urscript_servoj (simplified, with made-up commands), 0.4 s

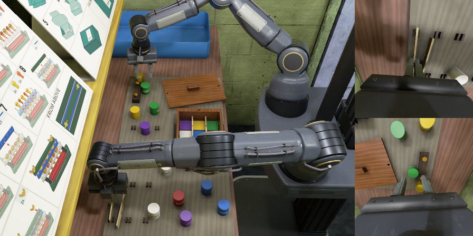R joints 14 53 23 61 -41 73 -84, 616 -263 115, 0 0 -100, 99 14 0, 41. L joints 11 69 18 39 -39 75 -83, 673 265 46, 0 0 -100, -100 0 0, 3. Torso joints 509. Base. Camera 453 840 1050, 2 -68 -73, -100 -2 0
right: servoj([0.2502, 0.9227, 0.4078, 1.0646, -0.7133, 1.2766, -1.4619])
right: rq_move(160)
left: servoj([0.1915, 1.2099, 0.3171, 0.6751, -0.6721, 1.3090, -1.4560])
left: rq_move(248)
set_torso([0.509])
set_base([0.000, 0.000, 0.0000])

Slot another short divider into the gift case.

right: servoj([0.2507, 0.9219, 0.4079, 1.0661, -0.7132, 1.2756, -1.4616])
left: servoj([0.1568, 1.0738, 0.3182, 0.7938, -0.6478, 1.3491, -1.3197])
left: rq_move(255)
set_base([0.000, 0.000, -0.0002])
